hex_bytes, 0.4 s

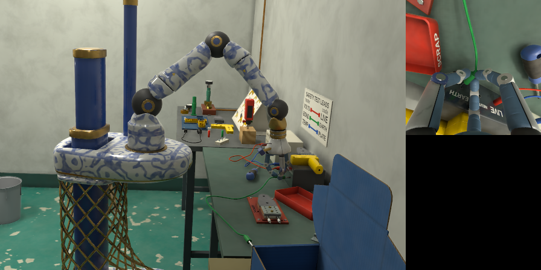R 310 524 1498, 11 99 2, -14 0 99, 10, tips 0 -15 146, 9 7 143, -11 9 145. Base. Camera 573, 1 25 97, 100 -5 0

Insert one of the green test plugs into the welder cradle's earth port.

78C7F980B81C64A7FBFFE800800800800800800800800800800800800
